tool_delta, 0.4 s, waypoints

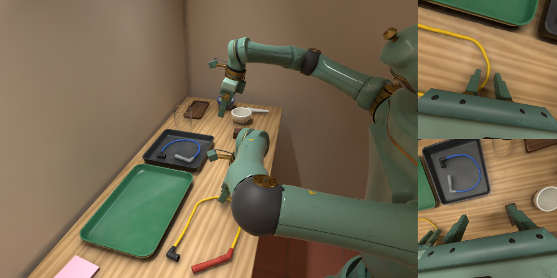R 53 445 896, -22 97 8, 30 -1 95, 90. L 40 593 611, -33 94 10, 29 0 96, 30. Camera 617, -1 54 84, 100 1 0

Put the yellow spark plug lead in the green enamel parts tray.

R500500500498500500500 L496500511500500500500
